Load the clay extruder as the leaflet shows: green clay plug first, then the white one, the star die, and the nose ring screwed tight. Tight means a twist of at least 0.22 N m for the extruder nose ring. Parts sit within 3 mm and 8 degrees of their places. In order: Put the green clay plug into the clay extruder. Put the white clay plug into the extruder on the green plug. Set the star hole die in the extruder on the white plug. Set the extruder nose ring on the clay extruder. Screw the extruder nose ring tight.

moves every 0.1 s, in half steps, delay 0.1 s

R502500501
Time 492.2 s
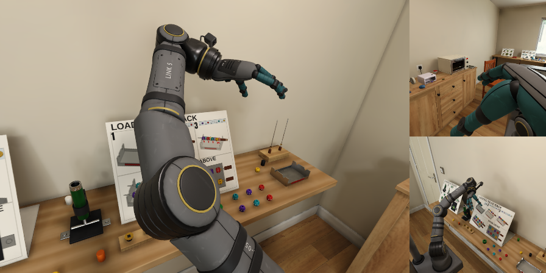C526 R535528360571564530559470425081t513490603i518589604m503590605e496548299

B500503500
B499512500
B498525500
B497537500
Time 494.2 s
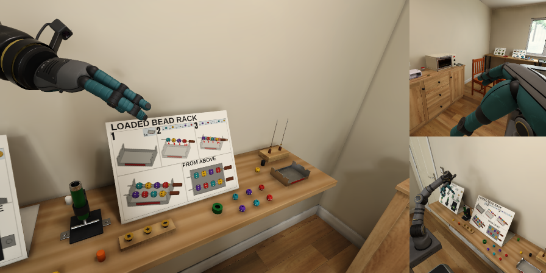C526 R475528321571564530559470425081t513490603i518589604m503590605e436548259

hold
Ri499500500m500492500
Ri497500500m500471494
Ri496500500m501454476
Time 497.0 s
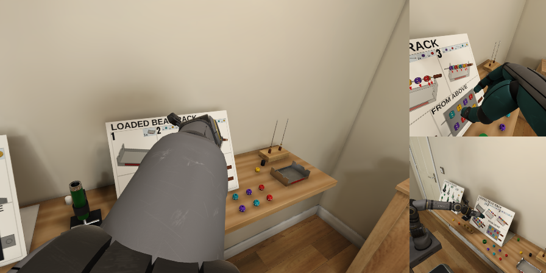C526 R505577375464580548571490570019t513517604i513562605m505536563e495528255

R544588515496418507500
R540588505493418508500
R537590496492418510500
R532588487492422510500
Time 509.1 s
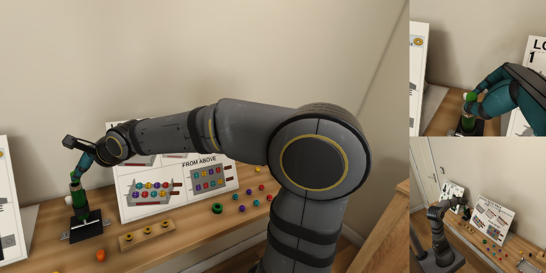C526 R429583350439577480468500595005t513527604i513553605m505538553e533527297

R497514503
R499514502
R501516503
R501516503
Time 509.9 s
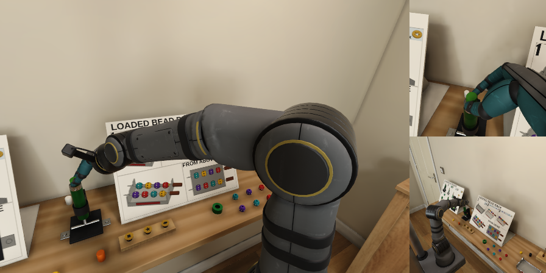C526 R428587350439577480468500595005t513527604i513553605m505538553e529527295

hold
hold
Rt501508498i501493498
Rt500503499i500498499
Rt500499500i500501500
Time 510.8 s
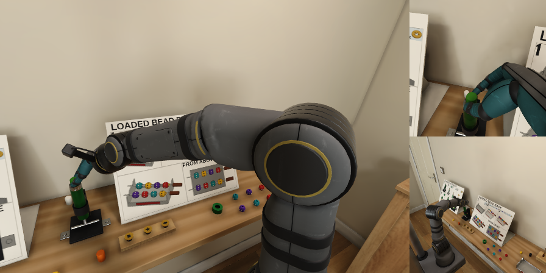C526 R428587350439577480468500595009t513525604i513555605m505538553e529527295

Ri500503500m500500502
Rt500497500m500500505
Ri500501500
R500496500t500497500i500502500m500501504
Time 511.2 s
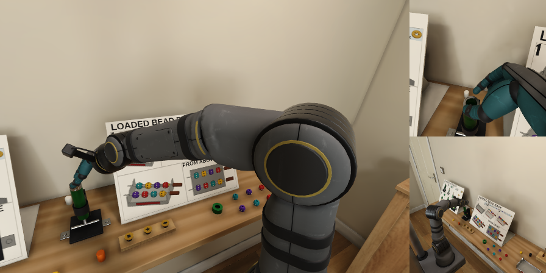C526 R428587350439577480468500595014t513521604i513558605m505537556e529527295

R502476501500498500500t500496500i500503500m500500502
R505456504498494499500m500500502
R516448514497478495500m500500502
R522456522497464491500e526506542
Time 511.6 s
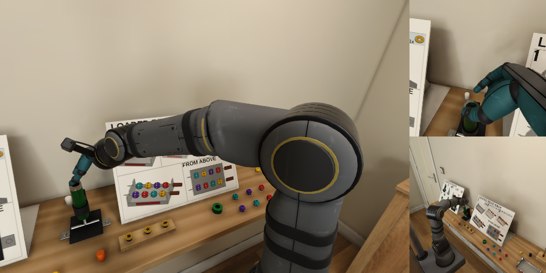C526 R428583350440577478467500594019t512518604i513561605m505538559e531527296

R515474524498458487500m500500502e513510557
R501492523501462485500e502514570
R489506526504468482500e492518575
R475514530508468477500m500499501e478528585
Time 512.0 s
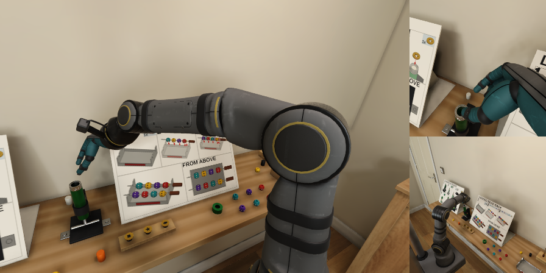C526 R430578353452581466447504585020t512517604i513562605m505537561e534528304

R461520536514466471500
R445530539520464466500
R437540538525464464500
R434550535529466463500
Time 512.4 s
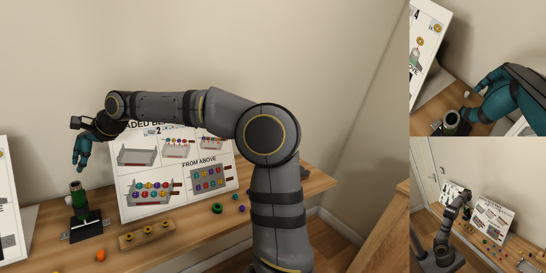C526 R424582359473590465432508573019t512517604i513562605m505537562e528534319

R436556529533468464500
R437562524535468465500
R441566520536468468500
R444568517537468470500
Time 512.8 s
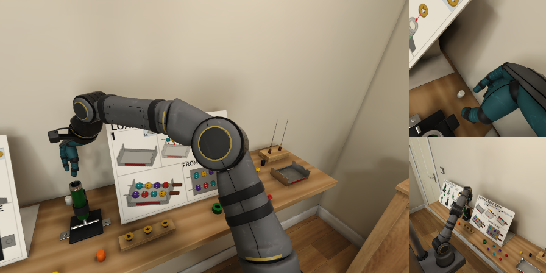C526 R415592364498598479421512560019t512517604i513562605m505536562e512544328

R444570515539468471500
R447572514540468473500
R448576512542468474500
R452572512541470478500
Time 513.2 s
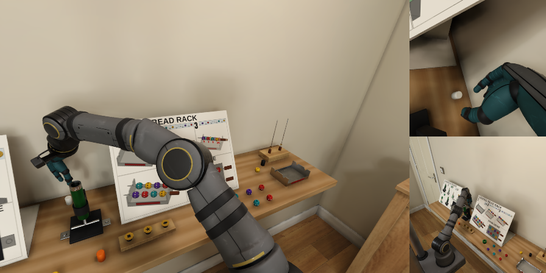C526 R406605368517598502413514547019t512517604i513562605m505536562e497555328

R459564510536474480500
R470546507527482488500
hold
R495508503507496498500
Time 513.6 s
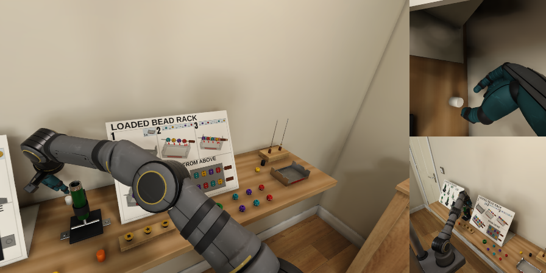C526 R400615370526593524409516538019t512517604i513562605m505536562e487565325

hold
hold
hold
R503512503t500502500i500498500
R507526504t500504500i500496500
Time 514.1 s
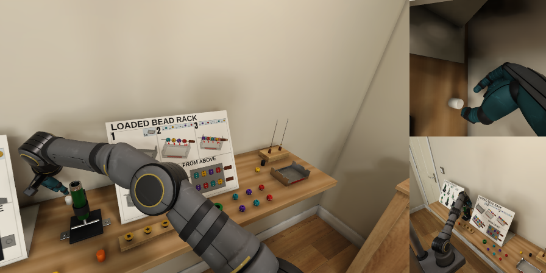C526 R399616370527593526409516537019t512517604i513562605m505536562e486566324

R512540508t500502500i500498500
R514544509t500503500i500497500
R514538509t500499500i499500500
R510530508t500501500i500497500
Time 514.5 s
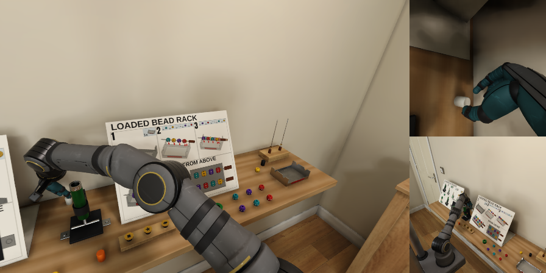C526 R401621371526593526409516537015t513520604i513559605m505536562e487566326

Rt500504500i500495500
Ri500495500
Rt500504500i500494500
R502500501t500504500i500494500
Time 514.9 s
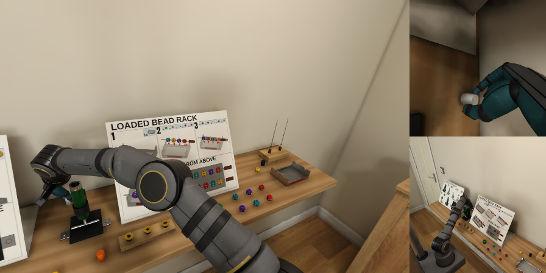C526 R402625372526593526409516537010t513523604i513555606m505536562e487566326

hold
Rt500503499i501496498
Rt500507498i501493497m500500498
R502496501t501511497i502490496m500500497
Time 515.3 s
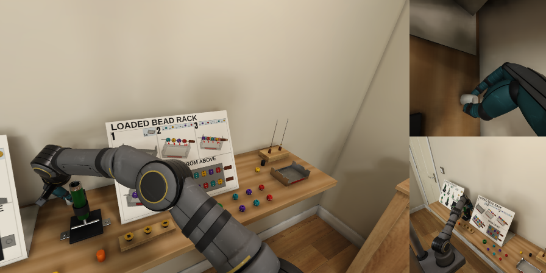C526 R402625372526593526409516537007t513524605i513551606m505536562e487566326

R503474497
R508448490i502490497m500500497
R514422475497500501500i501490497
R522410459m500500497
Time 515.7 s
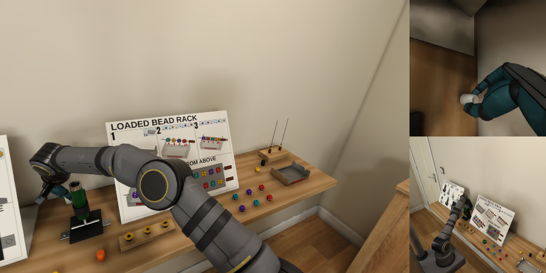C526 R402622372526593526409516537006t512525604i514551605m505537559e488564326

R529406444495500503500e542430487
R534408435
R539410439496500501500t502511497m500500498
R543408445496500501500
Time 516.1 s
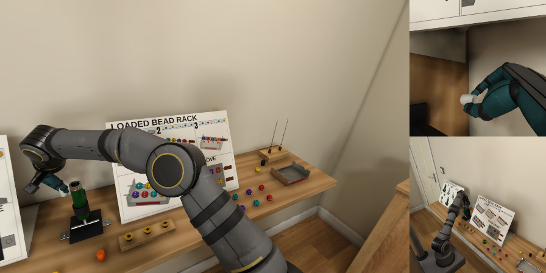C526 R406607363525594524408515537006t512525604i513550605m505537556e494553324

R548404463
R556404483498500499500m500501498
R569412495501500498500
R582428500503500497500
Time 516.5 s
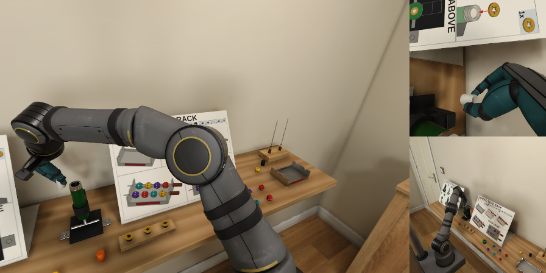C526 R413592356525594523408515536006t513525604i513551605m505537554e503543319

R583446496505502497500
R574466493
R549482493
hold
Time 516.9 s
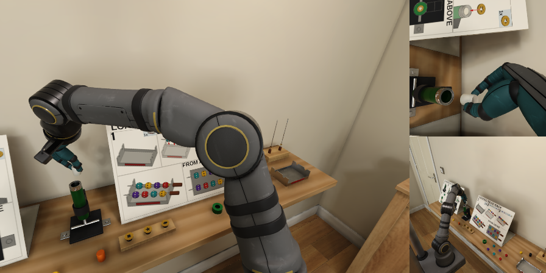C526 R426582356525593525408515537007t513525604i513551605m505538553e514534314

R508498501
hold
hold
hold
R496500492
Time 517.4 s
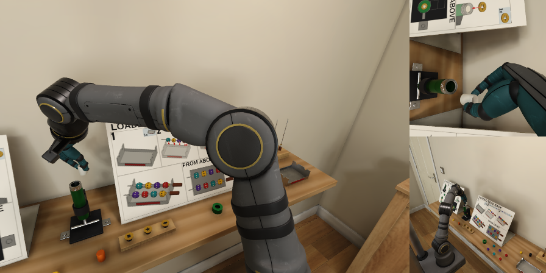C526 R429581355526593525409515538007t513525604i513551605m505538553e517533312

R491504482
R487508475
R485510474
R490512480
